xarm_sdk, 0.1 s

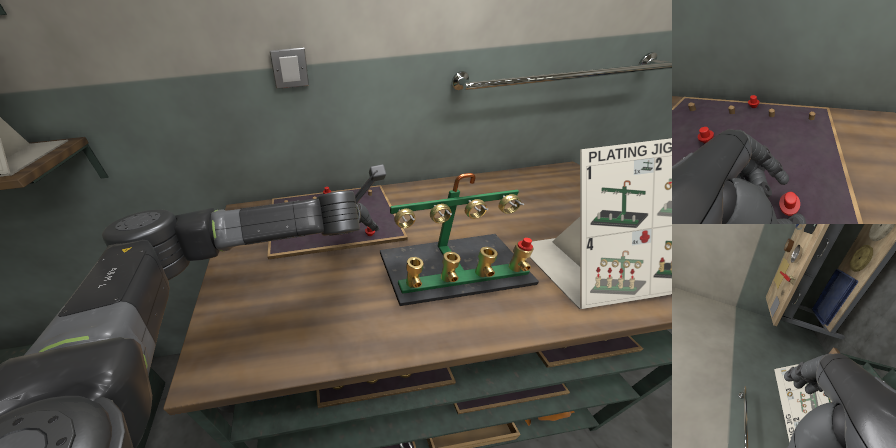R 409 -258 1339, 91 40 10, 40 -81 -43, 96, tips 15 -12 123, 21 106 124, 4 106 125, -13 107 122, -28 104 102. L 623 302 885, 55 -31 -78, -49 -87 0, 19, tips 15 -23 124, 15 -71 125, 7 -43 74, -10 -40 66, -21 -39 60. Base. Head 33 32. Camera 125 49 1316, 64 46 -61, 54 -84 -6
right.set_servo_cartesian([409.3, -258.2, 1338.6, -77.0, -63.9, -78.2])
right.set_gripper_position(850)
right.move_thumb(14.9, -12.0, 123.1)
right.move_index(21.1, 105.6, 124.2)
right.move_middle(3.9, 106.3, 125.3)
right.move_ring(-12.5, 106.7, 121.6)
right.move_little(-28.2, 104.4, 102.2)
left.set_servo_cartesian([623.4, 301.6, 885.1, -179.7, -39.0, -29.7])
left.set_gripper_position(170)
left.move_thumb(15.1, -22.7, 124.4)
left.move_index(14.8, -70.9, 125.4)
left.move_middle(6.7, -43.1, 74.2)
left.move_ring(-9.8, -40.2, 65.9)
left.move_little(-21.4, -39.4, 59.6)
base.move(0.0, 0.0, 0.0)
head.move(32.7, 32.4)

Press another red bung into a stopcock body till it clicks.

right.set_servo_cartesian([409.3, -258.3, 1338.6, -77.0, -63.9, -78.3])
left.set_servo_cartesian([625.9, 302.3, 882.7, -179.7, -39.1, -29.8])
left.set_gripper_position(169)
left.move_thumb(15.2, -22.8, 124.4)
left.move_index(14.6, -70.7, 125.4)
left.move_middle(6.6, -43.2, 73.6)
left.move_ring(-9.9, -40.1, 65.8)
left.move_little(-21.2, -39.4, 59.7)
base.move(0.0, 0.1, 0.0)
head.move(32.6, 32.3)
